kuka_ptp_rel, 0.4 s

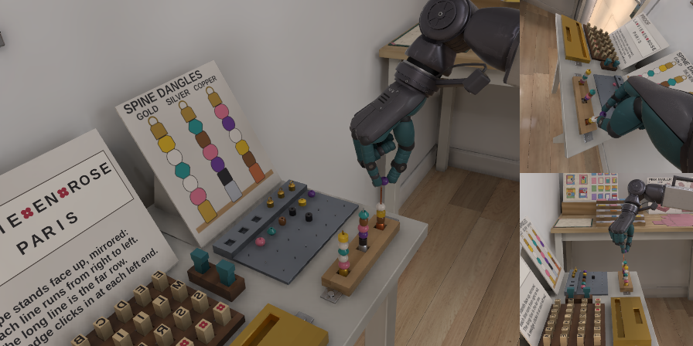R joints -9 98 108 31 -83 -60, 635 198 909, -6 -4 -100, 33 94 -5, 0, tips 15 35 122, 16 59 121, 7 32 72, -8 28 65, -17 31 58. Torso joints 528. Base. Camera 186 635 1300, 76 -39 -51, -51 -85 -11

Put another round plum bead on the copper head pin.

PTP_REL {A1 -0.18, A2 -0.77, A3 1.4, A4 0.00, A5 0.76, A6 -0.24}
